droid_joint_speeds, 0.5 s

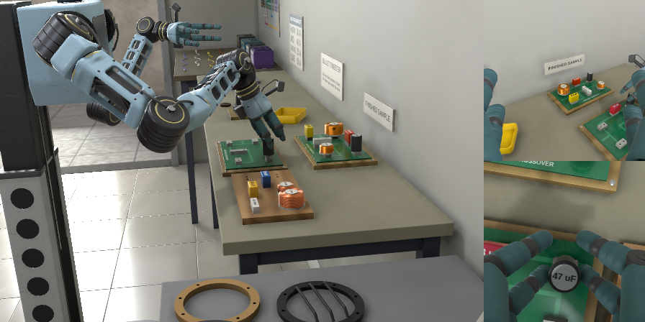R joints 46 24 -54 102 33 -91 136, 535 -69 78, 42 8 -90, 17 -98 0, 19, tips 19 -18 131, 19 18 131, -19 20 131, -19 -20 132. L joints -6 10 56 140 93 -84 54, 392 328 312, 83 -55 -7, -55 -83 -1, 112, tips 19 66 131, 19 -66 131, -19 -66 131, -19 66 131. Torso joints 740. Base. Camera 335 -1461 483, 8 95 -31, 99 -10 -5

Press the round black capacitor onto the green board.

[-0.03, -0.01, -0.02, -0.05, -0.03, 0.06, -0.01, 0.82, 0.000, 0.000, 0.000, 0.000, 0.000, 0.000, 0.000, -0.004, -0.002, 0.000, 0.004, -0.002, 0.00, 0.00, -0.01, 0.00, -0.01, 0.00, 0.00, 0.00, 0.000, 0.000, 0.000, 0.000, 0.000, 0.000, 0.000, 0.000, 0.000, 0.000, 0.000, 0.000, 0.000, 0.000, 0.000, 0.000]
